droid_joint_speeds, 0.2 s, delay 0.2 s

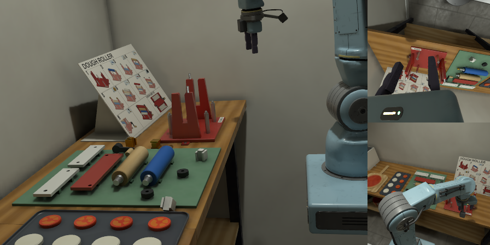R joints -13 -3 -49 114 -28 78 -77, 325 -222 258, 0 -7 -100, -37 93 -6, 56. Torso joints 497. Base. Camera 189 1203 469, 25 -93 -29, -97 -23 -11

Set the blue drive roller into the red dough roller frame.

[-0.30, 0.18, 0.37, 0.19, 0.09, -0.35, 0.07, 0.22, 0.000, 0.000, 0.000, 0.00]
